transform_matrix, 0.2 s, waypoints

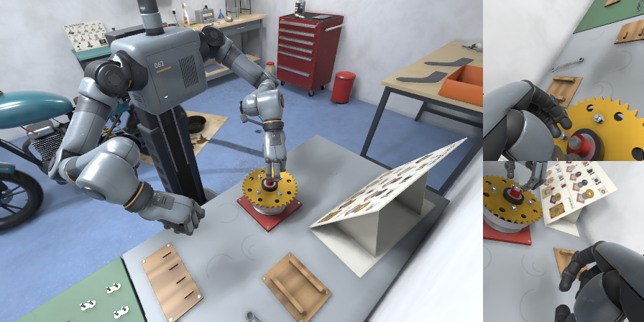R 521 -352 190, 0 0 -100, 77 64 0, 7, tips 17 30 108, 25 63 109, 6 44 74, -13 40 67. L 567 -40 156, 3 -2 -100, -68 73 -3, 31, tips 17 -23 123, 26 -71 125, 6 -70 124, -13 -40 66. Base. Camera 851 -485 668, -51 56 -66, 77 63 -6
right matrix: -0.638 0.770 -0.003 0.521 0.770 0.638 -0.001 -0.352 0.001 -0.003 -1.000 0.190; gripper: 0.007; thumb: 0.017 0.030 0.108; index: 0.025 0.063 0.109; middle: 0.006 0.044 0.074; ring: -0.013 0.040 0.067
left matrix: -0.734 -0.678 0.031 0.567 -0.679 0.734 -0.016 -0.040 -0.013 -0.033 -0.999 0.156; gripper: 0.031; thumb: 0.017 -0.023 0.123; index: 0.026 -0.071 0.125; middle: 0.006 -0.070 0.124; ring: -0.013 -0.040 0.066
base: 0.000 0.000 0.000

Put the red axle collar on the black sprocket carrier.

right matrix: -0.637 0.770 -0.003 0.521 0.770 0.637 -0.001 -0.351 0.001 -0.003 -1.000 0.191
left matrix: -0.731 -0.682 0.026 0.563 -0.682 0.731 -0.016 -0.005 -0.008 -0.030 -1.000 0.182; thumb: 0.017 -0.022 0.123; index: 0.025 -0.071 0.125; ring: -0.013 -0.040 0.067
